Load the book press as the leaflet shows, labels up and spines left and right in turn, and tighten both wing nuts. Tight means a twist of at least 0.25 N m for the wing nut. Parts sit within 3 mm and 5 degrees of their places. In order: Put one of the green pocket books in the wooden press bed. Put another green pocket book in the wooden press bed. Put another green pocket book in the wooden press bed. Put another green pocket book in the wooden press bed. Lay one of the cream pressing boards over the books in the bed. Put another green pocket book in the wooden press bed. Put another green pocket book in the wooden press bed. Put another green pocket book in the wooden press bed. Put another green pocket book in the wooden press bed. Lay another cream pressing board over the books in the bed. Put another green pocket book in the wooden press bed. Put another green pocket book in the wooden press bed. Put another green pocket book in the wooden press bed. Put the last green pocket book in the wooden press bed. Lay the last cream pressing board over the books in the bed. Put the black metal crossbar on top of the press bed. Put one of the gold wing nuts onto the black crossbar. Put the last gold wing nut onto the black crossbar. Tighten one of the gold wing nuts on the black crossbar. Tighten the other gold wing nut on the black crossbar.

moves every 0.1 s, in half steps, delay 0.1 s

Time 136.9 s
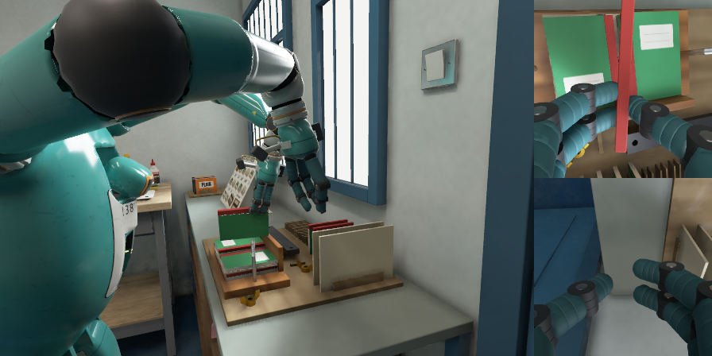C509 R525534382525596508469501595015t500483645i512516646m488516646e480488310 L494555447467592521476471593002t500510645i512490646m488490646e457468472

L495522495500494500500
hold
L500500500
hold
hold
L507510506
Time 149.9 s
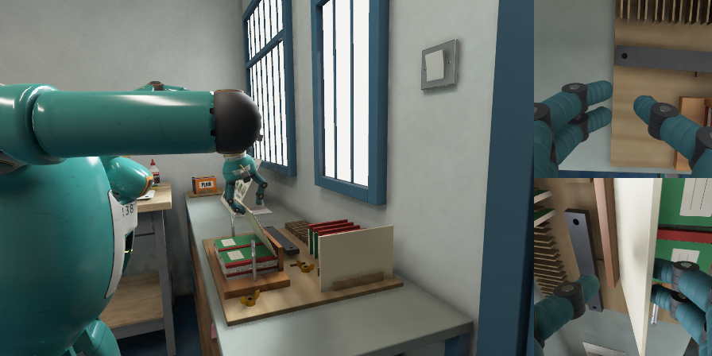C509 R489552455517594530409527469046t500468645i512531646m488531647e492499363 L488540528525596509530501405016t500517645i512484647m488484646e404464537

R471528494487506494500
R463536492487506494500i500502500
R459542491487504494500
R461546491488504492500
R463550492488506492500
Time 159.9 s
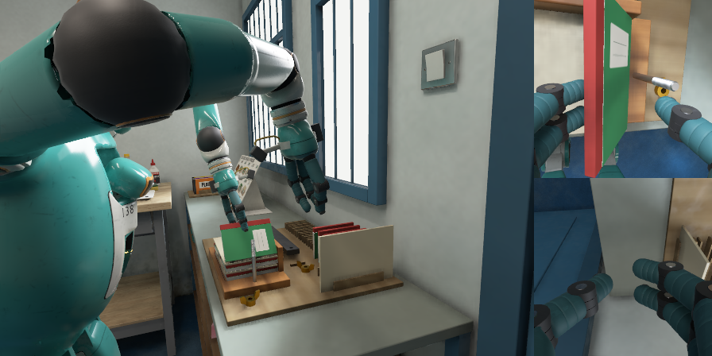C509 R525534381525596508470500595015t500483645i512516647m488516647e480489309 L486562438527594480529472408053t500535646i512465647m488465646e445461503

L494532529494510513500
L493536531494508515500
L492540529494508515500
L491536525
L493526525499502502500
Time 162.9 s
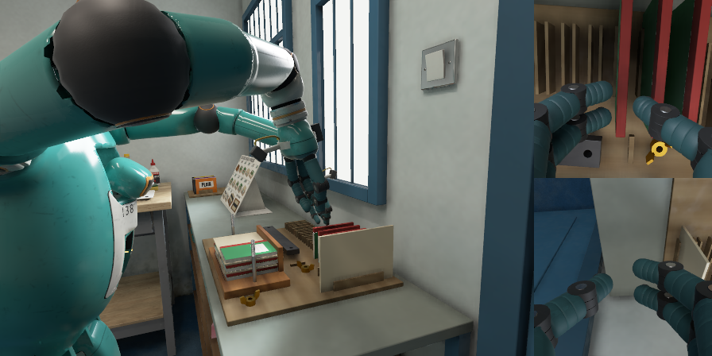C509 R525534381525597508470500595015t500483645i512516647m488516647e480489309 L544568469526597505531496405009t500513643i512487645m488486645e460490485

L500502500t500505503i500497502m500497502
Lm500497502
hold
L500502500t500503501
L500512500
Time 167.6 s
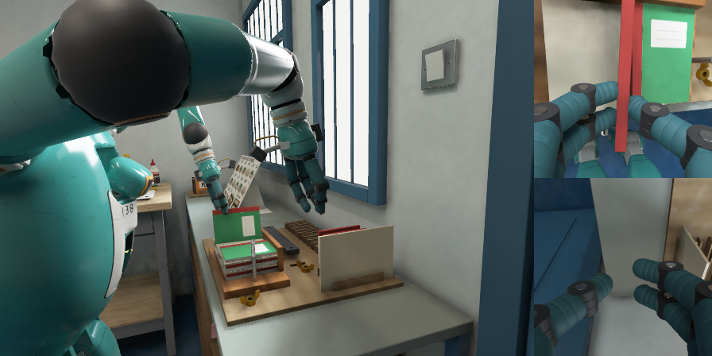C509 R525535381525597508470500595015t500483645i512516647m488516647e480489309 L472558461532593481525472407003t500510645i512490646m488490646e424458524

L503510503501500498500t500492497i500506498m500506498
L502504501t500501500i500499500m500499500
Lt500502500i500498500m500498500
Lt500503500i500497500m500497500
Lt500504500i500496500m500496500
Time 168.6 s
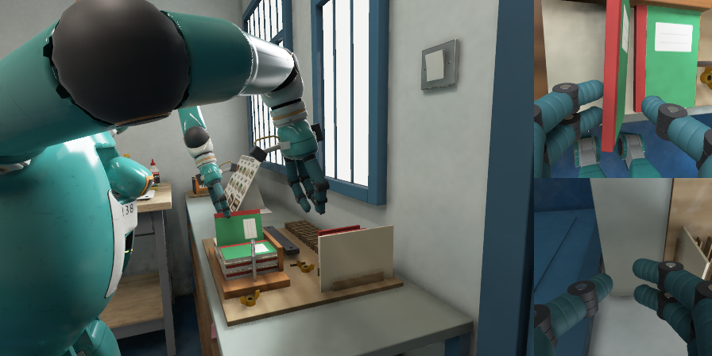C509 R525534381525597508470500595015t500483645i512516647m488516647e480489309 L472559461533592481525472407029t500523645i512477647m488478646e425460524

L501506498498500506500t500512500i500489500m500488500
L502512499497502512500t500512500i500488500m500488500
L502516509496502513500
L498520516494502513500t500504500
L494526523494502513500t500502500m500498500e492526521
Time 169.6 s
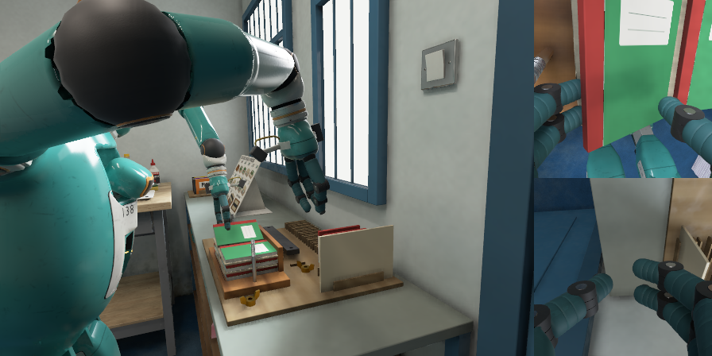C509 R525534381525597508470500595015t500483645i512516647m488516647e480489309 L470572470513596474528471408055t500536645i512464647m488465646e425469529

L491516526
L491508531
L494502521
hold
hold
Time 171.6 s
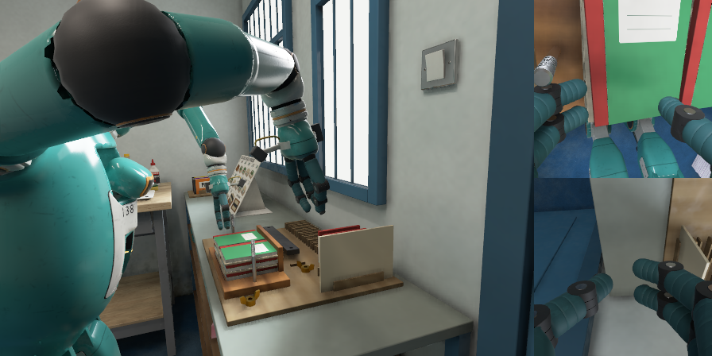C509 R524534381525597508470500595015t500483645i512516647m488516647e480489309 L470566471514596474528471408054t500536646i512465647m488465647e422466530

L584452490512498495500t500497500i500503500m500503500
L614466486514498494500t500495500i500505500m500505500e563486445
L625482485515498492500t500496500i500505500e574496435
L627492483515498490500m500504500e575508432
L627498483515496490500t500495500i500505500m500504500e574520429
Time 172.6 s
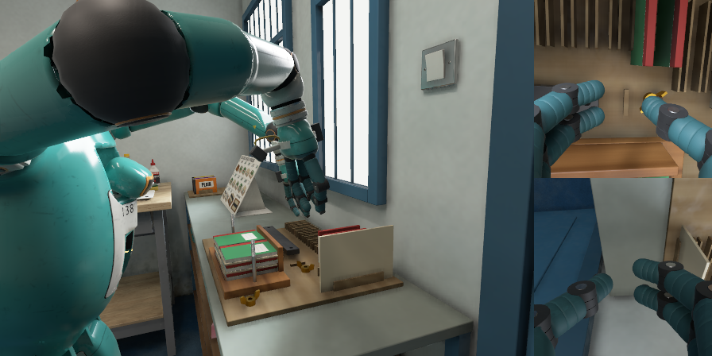C509 R525535381525597508470500595015t500483645i512516647m488516647e480489309 L537562463529596502529493405025t500522645i512480647m488479646e456477493

L592526490513498491500t500496500i500505500m500504500
L563528497t500496500i500503500m500504500
L532534498505498495500t500495499i500504499m500503499
L512528501t500500501i500501500m500500501
Lt500496499i500504499m500503499
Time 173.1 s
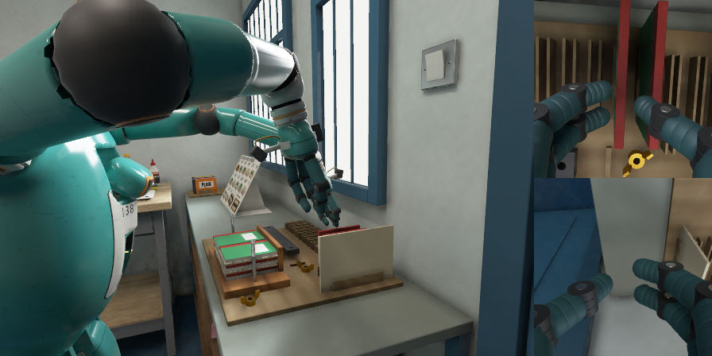C509 R525534381525597508470500595015t500483645i512516647m488516647e480489309 L549568461532594507531497405016t500517645i512485646m488483646e462493477

Lt500501501i500499501m500499501
Lm500501500
hold
Li500499500
Lm500501500
L498508501
L498520501
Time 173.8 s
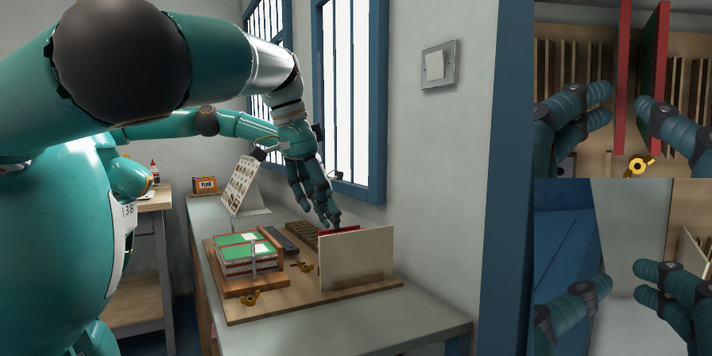C509 R525534381525597508470500595015t500483645i512516647m488516647e480489309 L549569462533594507530497405016t500517646i512484647m488484646e462493478

L498526501
L499524502498500499500t500498500i500502500m500501500
L502514501t500494500i500505500m500505500
L500506500i500505500
Lt500494500i500505500m500505500
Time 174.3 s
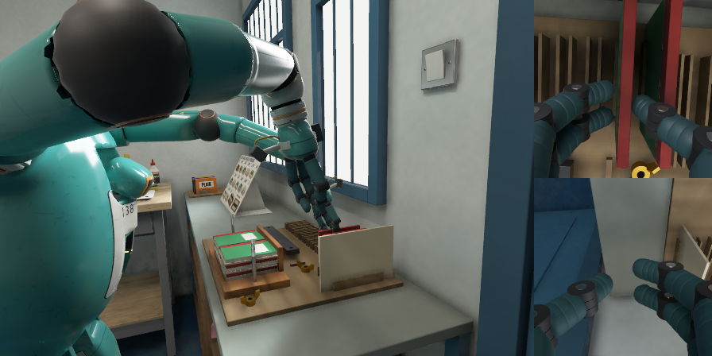C509 R525534381525597508470500595015t500483645i512516647m488516647e480489309 L549574462533594507530496405009t500513646i512487647m488487647e462496478

Lt500494500i500505500m500505500
Lt500498499i500502499m500501499
Lt500487493i500510495m500510495
Lt500476486i500518491m500518491
Lt500471482i500523488m500523489
hold
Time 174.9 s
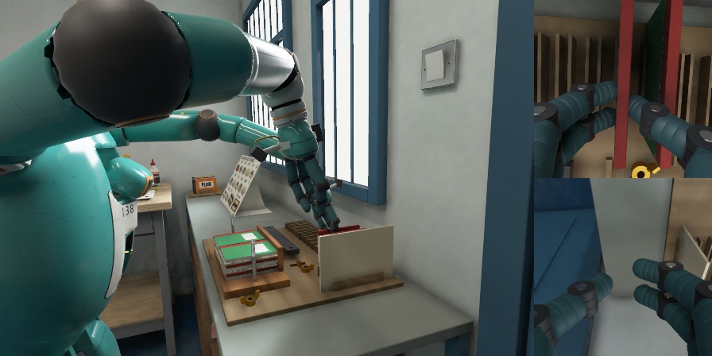C509 R525534381525597508470500595015t500483645i512516647m488516647e480489309 L549574462533594507530496405003t500510645i512490646m488490646e462496478

L500498500
L498486499502500501500
L495470496506500502500
L487456494
L477448492504502501500
L468432489
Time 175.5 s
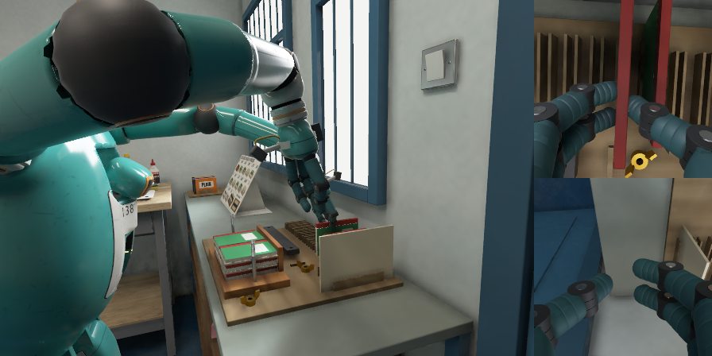C509 R525534381525597508470500595015t500483645i512516647m488516647e480489309 L545564461532594510530500405003t500509645i512490646m488490646e461487480

L454416485
L444408485500492500500
L440410485498480499500e465404513
L440432494497456497500
L441460502497428495500
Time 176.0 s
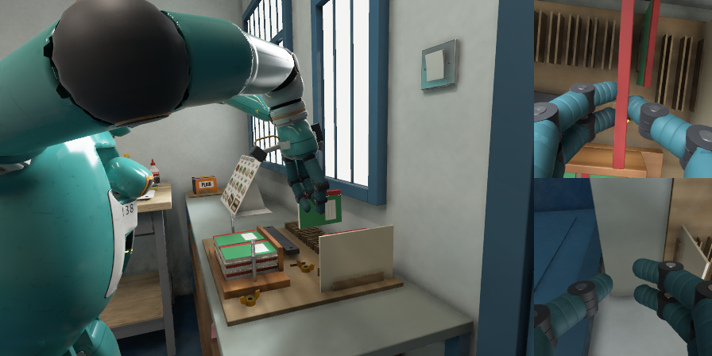C509 R524534381525596508470500595015t500483645i512516647m488516647e480489309 L529542458532593517553497415003t500509645i512490646m488490646e453462485

L445484510497414495500
L449488511495410495500
L451490511496408493500
L451490513498408493500e493474467
L449492513498408493500e493478471
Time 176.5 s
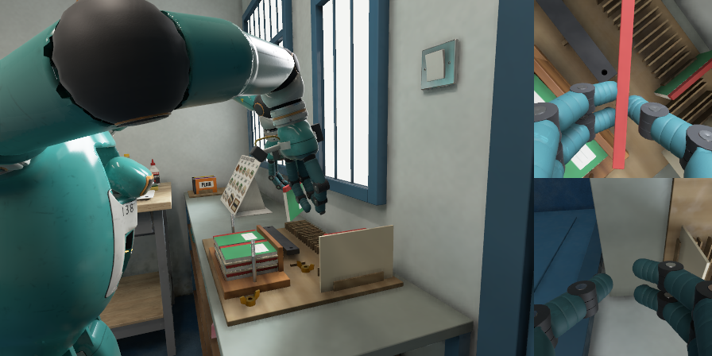C509 R525535381525597508470500595015t500483645i512516647m488516647e480489309 L515539462515593534598489484003t500509645i512490646m488490646e450453478

L451492513496410493500e493482479
L453492512498410491500e496492493
L453496514502410494500e501504504
L452506516504408495500e505510505
L455508514505408495500e505512514
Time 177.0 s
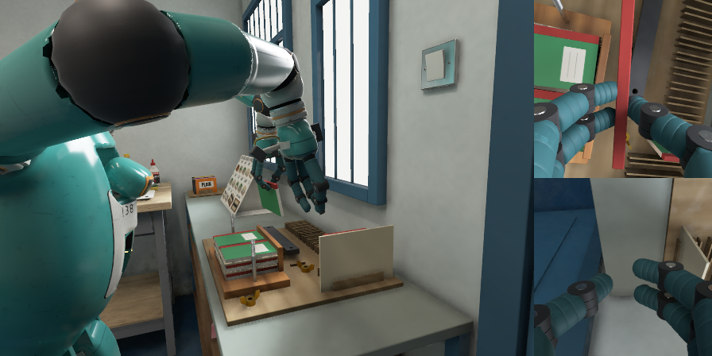C509 R525534381525597508470500595015t500483645i512516647m488516647e480489309 L502539466493592538580483557003t500509645i512490646m488490646e449451476

L455510512507410496500e506516516
L455514514507410498500e507520529
L454510516509410498500e500512531
L452518518509410498500e498516543
L456518515509416496500e494510544
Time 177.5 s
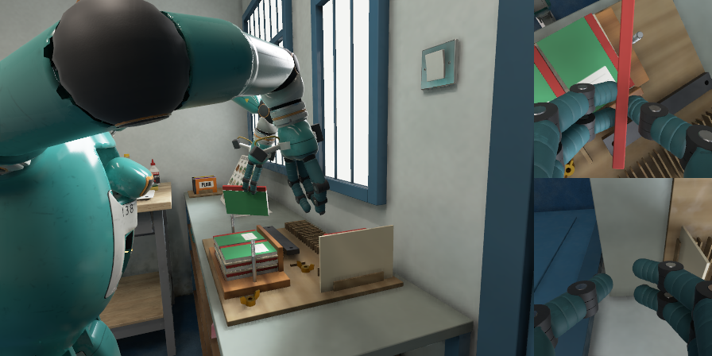C509 R525534381525597508470500595015t500483645i512516647m488516647e480489309 L488543470466591525501474597003t500509645i512490646m488490646e450455485

L456528515507424498500e492506535
L468538512504448499500
L484538504502476501500
L494530500
hold
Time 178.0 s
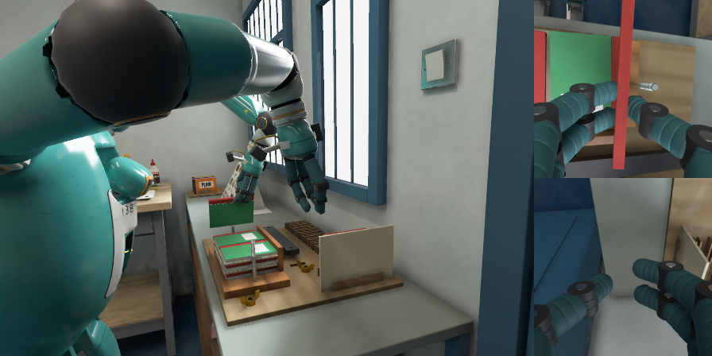C509 R525535381525597508470500595015t500483645i512516647m488516647e480489309 L481551472459590515470471591003t500509645i512490646m488490646e449458490

L500500500t500474484i500523488m500523488
hold
hold
hold
L507510504500498500500
L514522508
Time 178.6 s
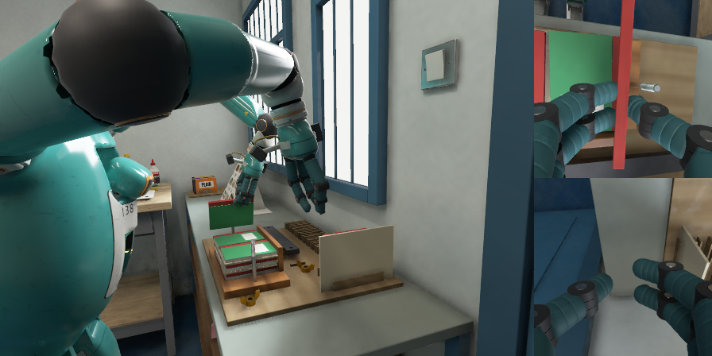C509 R525534381525597508470500595015t500483645i512516647m488516647e480489309 L482552472459590515470471591003t500509645i512490646m488490646e450459490

L512526508499498498500
L509520505t500480489i500518492m500517492
L505510504t500493497i500506498m500506498
Lt500501500i500499500m500499500
Lt500502500i500498500m500498500
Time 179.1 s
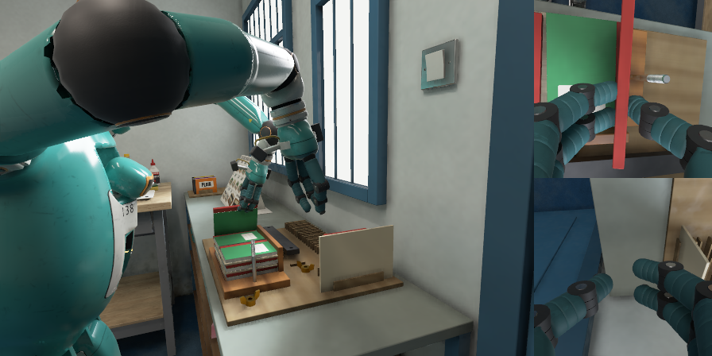C509 R525534381525597508470500595015t500483645i512516647m488516647e480489309 L484556473460591514469472591005t500511645i512489647m488489646e451462490

Lt500503500i500497500m500497500
Lt500504500i500496500m500496500
Lt500512500i500489500m500489500
Li500491500m500491500
Lt500508500i500493500
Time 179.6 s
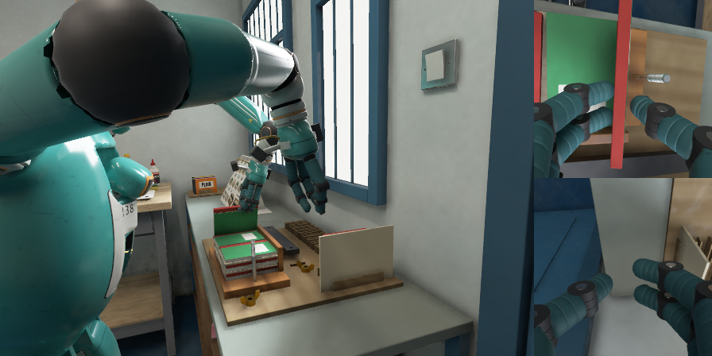C509 R525534381525597508470500595015t500483645i512516647m488516647e480489309 L484556473460591514469472591020t500519645i512481647m488482646e451462490

hold
L498502499t500504500i500496500m500496500
L496506499502504492500t500512500i500488500m500488500
L492510498506508487500t500512500i500488500m500488500
L492514490507510483500
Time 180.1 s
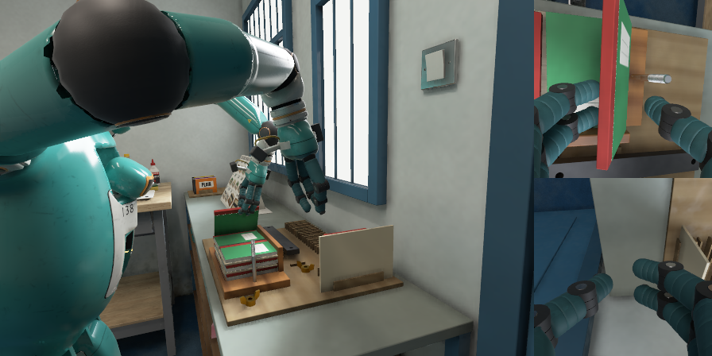C509 R525535381525597508470500595015t500483645i512516647m488516647e480489309 L484557473464592516469472591042t500530645i512471647m488472647e450460490

L497520481505510483500m500495500
L501524473505510483500
L502530469507510483500
L505536468507510483500
L506540471504508485500
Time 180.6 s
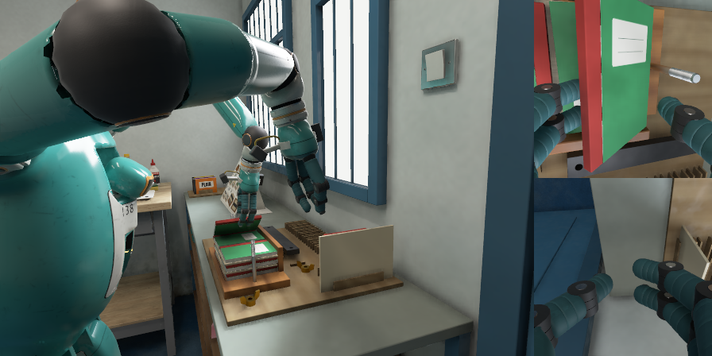C509 R525534381525597508470500595015t500483645i512516647m488516647e480489309 L484565466483595525474471592055t500536645i512464647m488465647e451458482

L507536475503504490500
L506528477501502496500
L509516474
L510506470
L506502479
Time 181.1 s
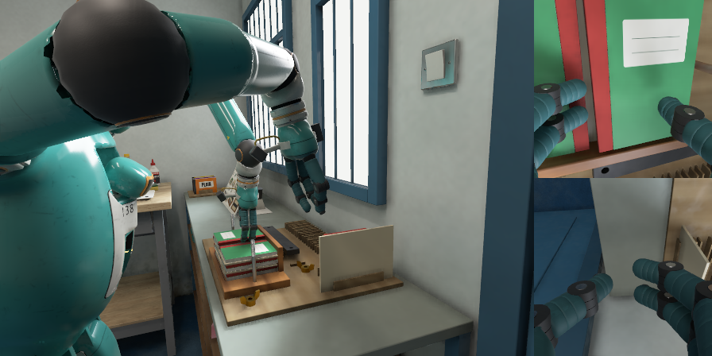C509 R525534381525597508470500595015t500483645i512516647m488516647e480489309 L486571460488595527475471592055t500536645i512464647m488465647e455462475

hold
hold
hold
L504472499500504500500
L509444496499512502500t500498500i500503500m500503500
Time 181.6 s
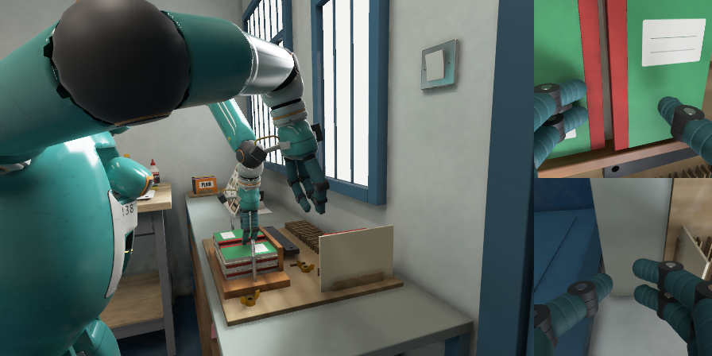C509 R525534381525597508470500595015t500483645i512516647m488516647e480489309 L487571458487595527475471592055t500536645i512464647m488465647e454461475

L529440493498540506500t500493499i500506499m500505499
L548454492499568510500t500497500i500503500m500503500
L557472495499582512500t500495499i500504499m500504499
L559486496499586512500t500487497i500511498m500511498
L561492496497588512500t500496500i500505500m500504500
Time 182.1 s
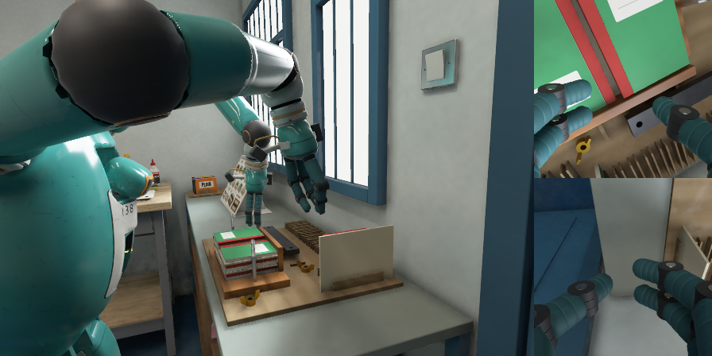C509 R525535381525597508470500595015t500483645i512516647m488516647e480489309 L500559456497595530536473589041t500529644i512471646m488471646e454461476

L561492496497588512500t500497500i500503500m500503500
L559494498499588510500t500490498i500509499m500509499
L559496496501588511500t500498501i500504501m500503501
L561498496502588509500m500503501
L561504496504590507500t500499501i500502500m500501500
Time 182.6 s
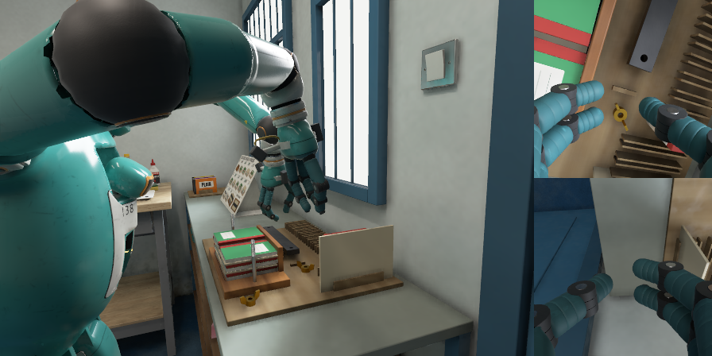C509 R525534381525597508470500595015t500483645i512516647m488516647e480489309 L517557455510596527593481532027t500522644i512478646m488478646e457469478

L559508498509590507500t500500501i500501500m500502500
L559510496512588503500t500495499i500505499m500504499
L559512496512588501500t500499501i500502501m500501501
L559512498512590501500t500495499i500504499m500503500
L559512498512588501500t500486495i500511497m500510497
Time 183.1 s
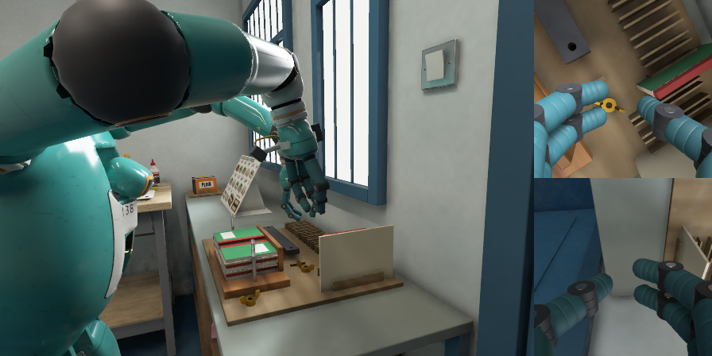C509 R525534381525597508470500595015t500483645i512516647m488516647e480489309 L532559454525594522590487458021t500519645i512481646m488480646e460478478

L559514498512588501500t500499500i500501500m500501500
L557516497512584501500t500495499i500505499m500505499
L552520498513576499500t500506503i500496502m500498502
L535528499508550500500t500498500i500502500m500502500
L515534500504524499500t500504502i500497501m500498501
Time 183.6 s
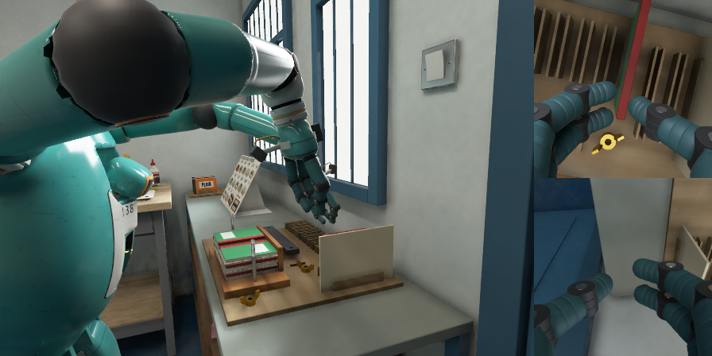C509 R525534381525597508470500595015t500483645i512516647m488516647e480489309 L547564453535593510536496407011t500514644i512486646m488485646e462491476

L504522499501510498500m500499501
hold
hold
Lt500501500
hold
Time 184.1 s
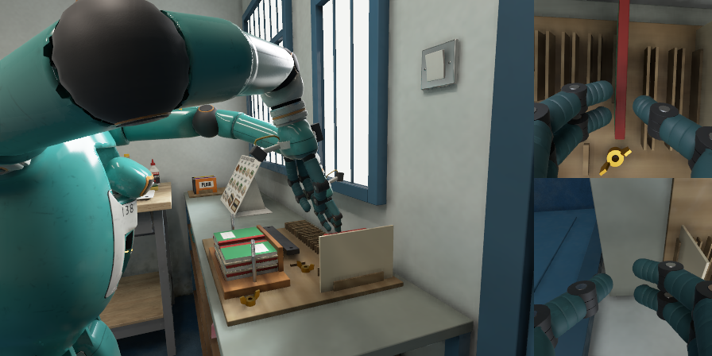C509 R525534381525597508470500595015t500483645i512516647m488516647e480489309 L548568453536593508529497404016t500517645i512484646m488484647e462493476

hold
L498514501496498499500m500501500
L498526501494496500500
L498528501
L498522499498500499500t500496500i500503500m500504500
L498514499i500504500m500505500
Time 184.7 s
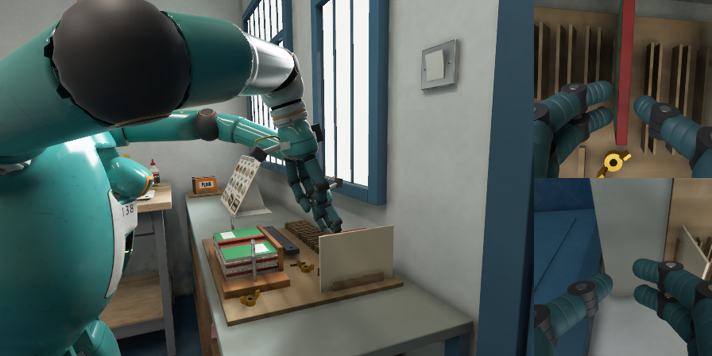C509 R525534381525597508470500595015t500483645i512516647m488516647e480489309 L548573453536593505531494405015t500517645i512484646m488485647e462496477

Lt500495500m500505500
Lt500495500i500504500m500506500
Lt500498500i500504500m500503499
Lt500501500i500504500m500501499
Li500504500
